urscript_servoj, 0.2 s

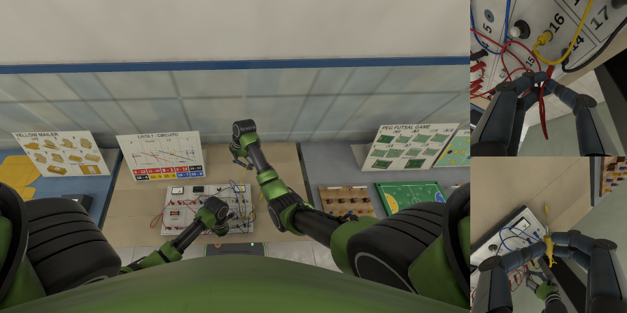R joints -22 16 82 15 -98 144, 461 -61 217, -40 -36 -84, -32 -80 50, 6, tips 0 -11 127, 12 12 131, -12 12 131. L joints -41 -22 100 24 -96 80, 203 103 81, 5 31 -95, -81 -54 -22, 0, tips 0 3 143, 12 -11 146, -12 0 144. Torso joints 836. Base. Head 0 62. Camera 95 0 1024, 47 0 -88, 0 -100 0
servoj([-0.3899, 0.2818, 1.4298, 0.2637, -1.7121, 2.5172]) # right
rq_move(243) # right
set_thumb([0.000, -0.011, 0.127]) # right
set_index([0.012, 0.012, 0.131]) # right
set_middle([-0.012, 0.012, 0.131]) # right
servoj([-0.7227, -0.3782, 1.7397, 0.4166, -1.6675, 1.3948]) # left
rq_move(255) # left
set_thumb([0.000, 0.003, 0.143]) # left
set_index([0.012, -0.011, 0.146]) # left
set_middle([-0.012, 0.000, 0.144]) # left
set_torso([0.836])
set_base([0.000, 0.000, 0.0000])
set_head([-0.0003, 1.0821])

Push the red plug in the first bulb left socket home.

rq_move(255) # right
set_thumb([0.000, -0.007, 0.125]) # right
set_index([0.012, 0.007, 0.128]) # right
set_middle([-0.012, 0.008, 0.129]) # right
servoj([-0.7283, -0.3802, 1.7326, 0.4164, -1.6545, 1.3960]) # left
set_thumb([0.000, -0.021, 0.127]) # left
set_index([0.012, 0.011, 0.136]) # left
set_middle([-0.012, 0.016, 0.134]) # left
